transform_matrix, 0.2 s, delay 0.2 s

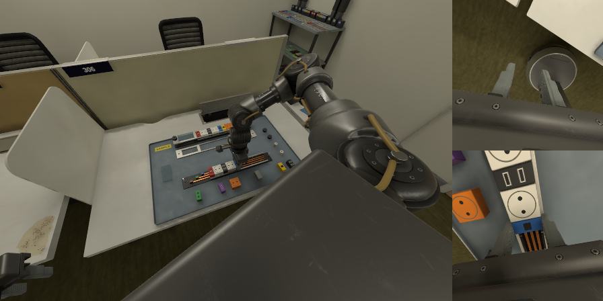R 407 -327 43, 0 0 -100, 96 -28 0, 44. L 360 350 207, 0 0 -100, 0 -100 0, 42. Base. Head -36 53. Camera 111 -44 686, 49 -36 -80, -59 -81 0
right matrix: 0.275 0.961 0.001 0.407 0.961 -0.275 -0.004 -0.327 -0.004 0.002 -1.000 0.043; gripper: 0.044
left matrix: 1.000 0.002 0.000 0.360 0.002 -1.000 -0.001 0.350 0.000 0.001 -1.000 0.207; gripper: 0.042
base: 0.000 0.000 0.000
head: -0.631 0.922

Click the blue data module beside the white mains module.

right matrix: 0.275 0.961 0.003 0.407 0.961 -0.275 -0.004 -0.327 -0.003 0.004 -1.000 0.045; gripper: 0.056
left matrix: 1.000 0.002 0.000 0.360 0.002 -1.000 -0.002 0.350 0.000 0.002 -1.000 0.207
